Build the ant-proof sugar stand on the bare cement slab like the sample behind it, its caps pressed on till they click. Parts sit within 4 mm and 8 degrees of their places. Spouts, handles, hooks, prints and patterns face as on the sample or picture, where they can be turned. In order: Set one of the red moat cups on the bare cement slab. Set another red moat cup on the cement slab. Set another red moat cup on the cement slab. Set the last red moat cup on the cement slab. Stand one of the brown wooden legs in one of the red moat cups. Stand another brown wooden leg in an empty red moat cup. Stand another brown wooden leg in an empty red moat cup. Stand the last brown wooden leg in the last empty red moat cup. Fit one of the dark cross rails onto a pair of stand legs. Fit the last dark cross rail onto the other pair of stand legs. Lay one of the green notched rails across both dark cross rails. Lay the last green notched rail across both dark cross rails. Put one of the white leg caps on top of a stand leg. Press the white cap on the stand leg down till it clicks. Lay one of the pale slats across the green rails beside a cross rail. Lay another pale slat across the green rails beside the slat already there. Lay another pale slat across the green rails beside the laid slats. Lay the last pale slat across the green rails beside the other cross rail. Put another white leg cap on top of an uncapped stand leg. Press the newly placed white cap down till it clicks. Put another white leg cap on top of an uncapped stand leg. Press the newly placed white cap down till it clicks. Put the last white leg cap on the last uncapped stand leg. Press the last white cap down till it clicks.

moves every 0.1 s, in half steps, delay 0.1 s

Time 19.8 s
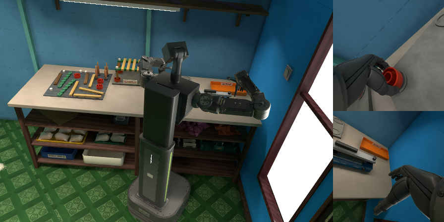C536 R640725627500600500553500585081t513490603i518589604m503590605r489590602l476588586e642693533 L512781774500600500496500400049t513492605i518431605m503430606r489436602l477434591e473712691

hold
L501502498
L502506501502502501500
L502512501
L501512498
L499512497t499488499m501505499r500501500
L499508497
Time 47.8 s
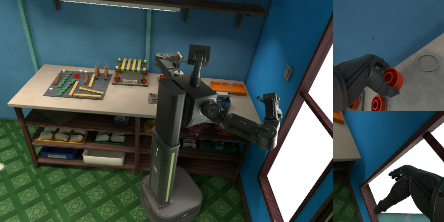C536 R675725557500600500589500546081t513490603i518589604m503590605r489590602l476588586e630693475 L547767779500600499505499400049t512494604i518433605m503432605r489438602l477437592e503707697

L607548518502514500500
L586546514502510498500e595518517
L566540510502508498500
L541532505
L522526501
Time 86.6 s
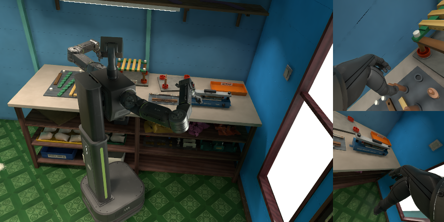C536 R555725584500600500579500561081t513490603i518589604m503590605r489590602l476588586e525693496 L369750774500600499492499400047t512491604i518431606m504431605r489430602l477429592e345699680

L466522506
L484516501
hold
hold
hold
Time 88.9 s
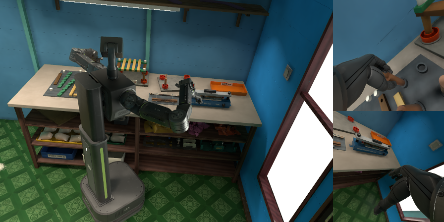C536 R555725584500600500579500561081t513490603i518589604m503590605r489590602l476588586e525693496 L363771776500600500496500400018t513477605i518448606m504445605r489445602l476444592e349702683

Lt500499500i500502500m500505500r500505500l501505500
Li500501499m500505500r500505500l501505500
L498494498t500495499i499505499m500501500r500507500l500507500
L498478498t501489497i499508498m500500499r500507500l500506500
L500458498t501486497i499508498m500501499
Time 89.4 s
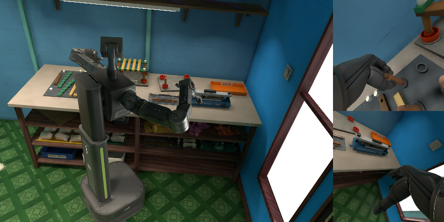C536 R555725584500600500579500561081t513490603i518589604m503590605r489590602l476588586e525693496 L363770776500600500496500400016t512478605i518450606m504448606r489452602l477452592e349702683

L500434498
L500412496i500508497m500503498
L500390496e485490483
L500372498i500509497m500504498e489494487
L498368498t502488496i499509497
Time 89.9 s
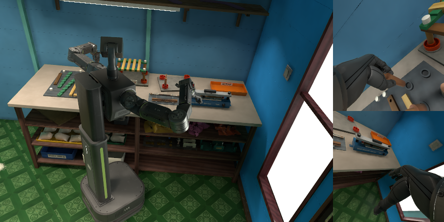C536 R555725584500600500579500561081t513490603i518589604m503590605r489590602l476588586e525693496 L363754776500600500496500400014t512476605i518450606m504447605r489456602l477455592e346699680

L498370498500500498500t502486496
L498386496i499510497
L498404496
L500436496
hold
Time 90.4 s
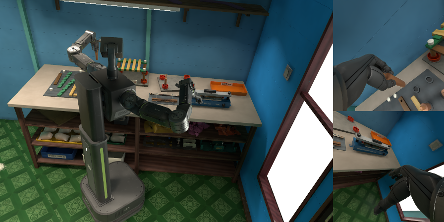C536 R555725585500600500579500561081t513490603i518589604m503590605r489590602l476588586e525693496 L363730776500600500496500400014t512475605i519451606m504447605r489456602l477455592e346698680

L500488498
hold
hold
hold
B502498500
B509492500
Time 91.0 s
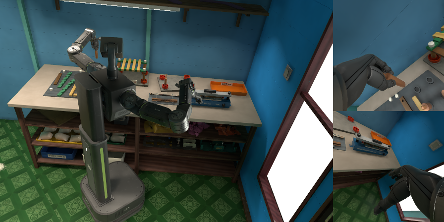C536 R555725584500600500579500561081t513490603i518589604m503590605r489590602l476588586e525693496 L363727776500600500496500400013t512475605i519451606m503447605r489456602l477455592e347698681

B519483500
B529474501
B537467501
B543462501
B546459501
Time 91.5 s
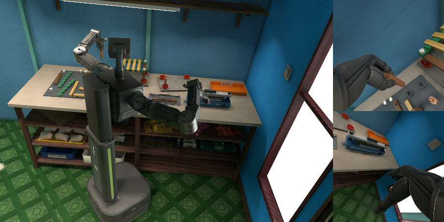C536 R570725583500600500579500561081t513490603i518589604m503590605r489590602l476588586e540693495 L378727774501600500496500400013t512475605i519451606m503447605r489456602l477455592e362698679

Lt503486496m500505498 B546459501
B544460500
B540464500
B534469501
B526477501
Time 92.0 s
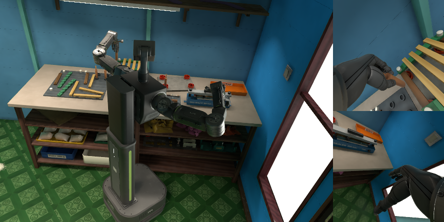C536 R603725582500600500579500561081t513490603i518589604m503590605r489590602l476588586e573693493 L411727772500600500496500400013t513475605i519451606m503448605r489456602l477455592e394698677

B517485500
hold
hold
hold
hold
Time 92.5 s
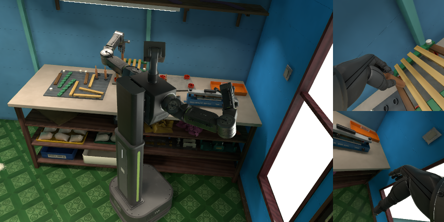C536 R613725581500600500579500561081t513490603i518589604m503590605r489590602l476588586e583693492 L420727771500600500496500400013t513475605i519451606m503448605r489456602l477455592e404698676

hold
hold
hold
hold
hold
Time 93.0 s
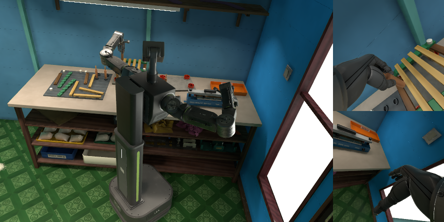C536 R613725581500600500579500561081t513490603i518589604m503590605r489590602l476588586e583693492 L421727771500600500496500400013t513475605i519451606m503448605r489456602l477455592e404698676

hold
hold
hold
L522498493500502500500
L547498489500504500500
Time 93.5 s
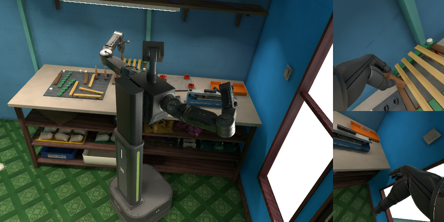C536 R613725581500600500579500561081t513490603i518589604m503590605r489590602l476588586e583693492 L420727771500600500496500400013t513475605i519451606m503448605r489456602l477455592e404698676

L573498482500508500500
L591498479500510500500
L612498477500514500500
L624498475500514500500
L632498474500516498500
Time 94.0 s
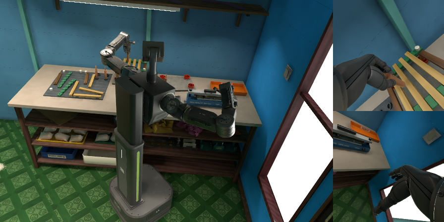C536 R613725581500600500579500561081t513490603i518589604m503590605r489590602l476588586e583693492 L438727768500600500489500401013t513475605i519451606m503448605r489456602l477455592e406698678

L636496472500518498500
L636498472500518498500
L636498472500518500500
L636502472500518500500
L636508472500520500500i498510496
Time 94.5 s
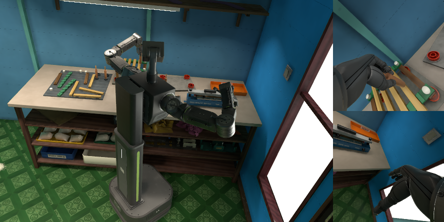C536 R613725581500600500579500561081t513490603i518589604m503590605r489590602l476588586e583693492 L464727764500600500478500402013t513475605i519451606m503448605r489456602l477455592e412701684

L634516472500520498500
L634522474500520498500
L632528474500520498500
L632532474500520500500
L632534474500520500500e580524531
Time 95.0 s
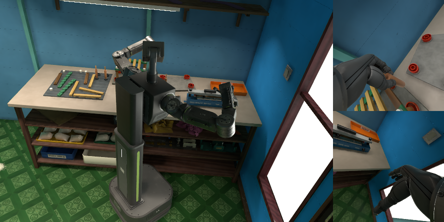C536 R613725581500600500579500561081t513490603i518589604m503590605r489590602l476588586e583693492 L493731758500600500465500406013t513475605i518451606m503448605r489456602l477455592e426706693

L632536474500518500500
L632536474500518498500
L630536474500518498500
L630536474500520498500
L630534472500518500500
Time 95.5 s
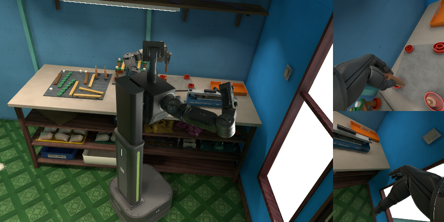C536 R613725581500600500579500561081t513490603i518589604m503590605r489590602l476588586e583693492 L524740753500600499451499413013t513475605i518451606m503448605r489456602l477455592e449713699

L630534474502518500500
L632534474502518498500t501486496m501504499
L630536474502518498500
L630536474500516498500e617506483
L628536474500514500500
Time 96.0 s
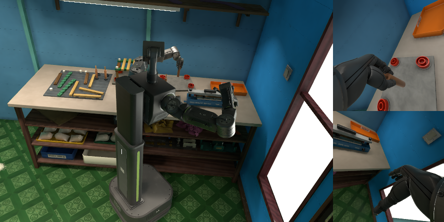C536 R613725581500600500579500561081t513490603i518589604m503590605r489590602l476588586e583693492 L553748748500600499439499420013t512475605i518451606m504448605r489456602l477455592e473717698

L622536475502514500500
L601534480502512498500
L575532484502508498500
L547530491
L526528494
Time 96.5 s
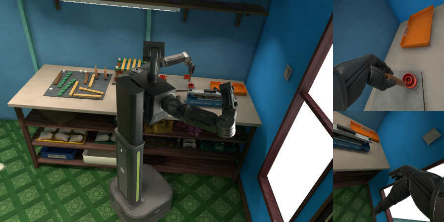C536 R614725581500600500579500561081t513490603i518589604m503590605r489590602l476588586e583693492 L574755744500600499433499426013t512475605i518451606m504448605r489456602l477455592e491717693

L510520497
hold
hold
L498498500
L498498500500502500500
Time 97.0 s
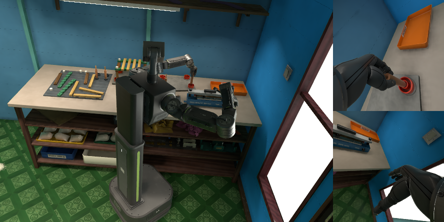C536 R613725581500600500579500561081t513490603i518589604m503590605r489590602l476588586e583693492 L578759743500600499433500426013t512475605i518451606m504448605r489456602l477455592e495718690

hold
hold
hold
L496500498
L496504498
L496512498
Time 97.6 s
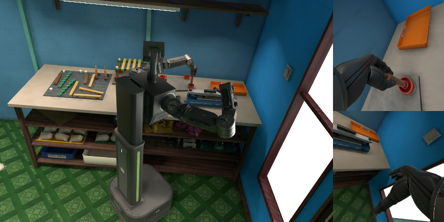C536 R613725581500600500579500561081t513490603i518589604m503590605r489590602l476588586e583693492 L578759743500600499432499427013t512475605i518451606m504448605r489456602l477455592e495718690

L498516498
L498514498
hold
hold
hold
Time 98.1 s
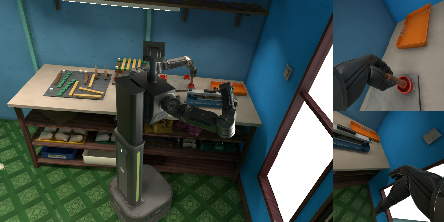C536 R613725581500600500579500561081t513490603i518589604m503590605r489590602l476588586e583693492 L578762743500600499432499427013t512475605i518451606m504448605r489456602l477455592e496719690

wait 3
L494498500
hold
hold
L496498500500500498500
hold
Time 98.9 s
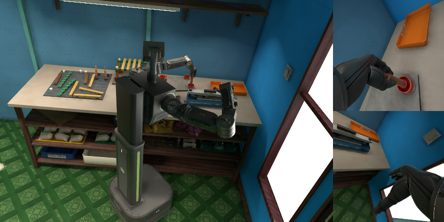C536 R613725581500600500579500561081t513490603i518589604m503590605r489590602l476588586e583693492 L578762743500600499432500427013t512475605i518451606m504448605r489456602l477455592e495719690

hold
hold
L498508498
L496518498
L496524498
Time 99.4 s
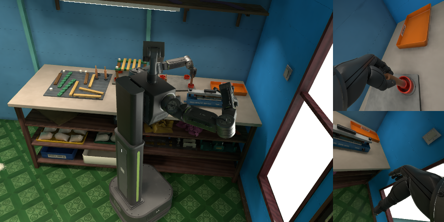C536 R613725581500600500579500561081t513490603i518589604m503590605r489590602l476588586e583693492 L578763743501600499432500427013t512475605i518451606m504448605r489456602l477455592e495720690

L496522498502500500500
L498518498
L498514498
hold
hold
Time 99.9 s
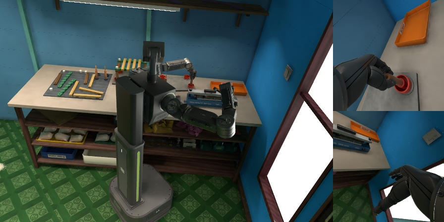C536 R613725581500600500579500561081t513490603i518589604m503590605r489590602l476588586e583693492 L578767743501600500432501427013t512475605i518451606m504448605r489456602l477455592e495722690

L496500500
hold
hold
Lt502490497i500507498m500504498
Lt501497499i500502499m500501499
Lt500501500i500499500m500499500r500499500l500499500
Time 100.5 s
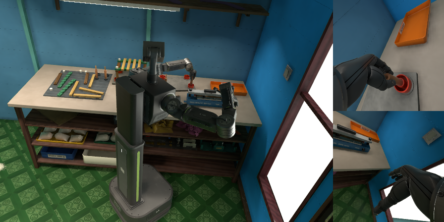C536 R613725581500600500579500561081t513490603i518589604m503590605r489590602l476588586e583693492 L577767743501600500432501427014t512475605i518451606m504448605r489456602l477455592e495722690

Lt500501500i499499500m500498500r500498500l500498500
L498492498t500502500i499498500m500498500r500497500l500497500
L498484498t500502500i500498500m500497500r500497500l500497500
L498470498t500505500i500493500m500495500r500493500l500494500
L496454500t500509500i500487499m500490500r500483500l500487500
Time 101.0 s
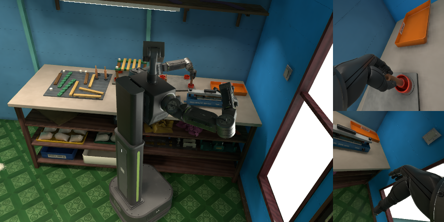C536 R613725581500600500579500561081t513490603i518589604m503590605r489590602l476588586e583693492 L578765743501600500432500427021t512479605i518447606m504444605r489452602l477451592e495721690

L496436500t500513500i500484499m500486500r500479500l499483501
L490424499500498500500t500509500m500490500l499485501
L468426500500494500500l500488500
L438440502500490500500r500497500l501493499e440478532
L403462506500486500500e406492538
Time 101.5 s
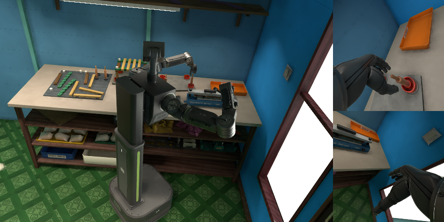C536 R614725581500600500579500561081t513490603i518589604m503590605r489590602l476588586e583693492 L573751743501600501434501425047t512490605i518431605m503431605r489431602l476430592e489716693

L377480509498480500500t501500500
L361492510498476500500
L355496509498474500500
L353498509498472502500
L353498509498472502500
